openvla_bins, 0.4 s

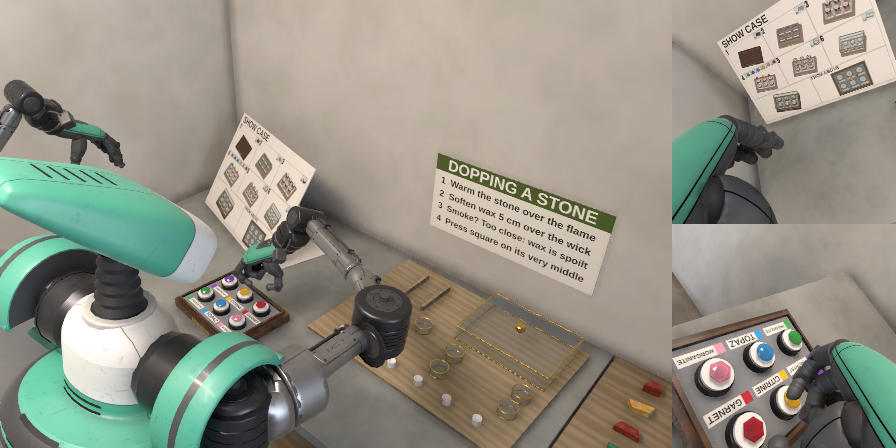R -171 145 1347, -3 84 54, -95 -18 24, 19, tips 17 23 106, 17 71 108, 6 43 74, -10 40 66, -21 39 60. L -520 -114 1305, -1 85 53, -59 42 -69, 96, tips 15 12 123, 21 -106 124, 4 -106 125, -13 -107 122, -28 -104 102. Base. Camera 932, 1 -85 -53

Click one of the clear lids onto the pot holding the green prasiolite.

128 124 125 128 128 128 50 128 128 128 128 127 129 128 128 128 128 128 128 128 128 128 128 128 128 128 128 128 255 128 128 128 128 128 128 128 128 128 128 128 128 128 128 128 128 128 128
